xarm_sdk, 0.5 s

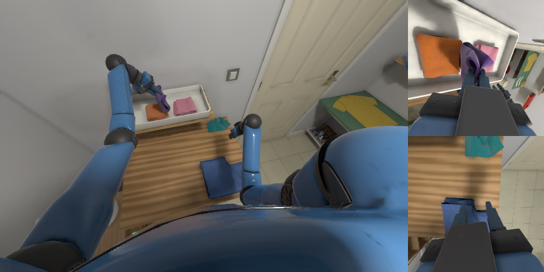R 491 -313 1064, 34 6 -94, 17 -98 0, 45. L 740 71 1259, 15 -50 -85, 0 -86 51, 14. Base. Camera 98 -18 1749, 53 -14 -84, -26 -97 0
right.set_servo_cartesian([491.3, -312.9, 1063.5, -179.9, -20.1, 10.0])
right.set_gripper_position(403)
left.set_servo_cartesian([740.2, 70.5, 1258.8, 149.3, -7.4, 4.6])
left.set_gripper_position(124)
base.move(0.0, 0.0, 0.0)

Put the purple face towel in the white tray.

right.set_servo_cartesian([491.3, -312.9, 1063.6, -179.9, -20.1, 10.0])
left.set_servo_cartesian([740.5, 78.8, 1235.0, 145.5, -5.6, 4.2])
left.set_gripper_position(76)
base.move(-0.1, 0.2, 0.0)
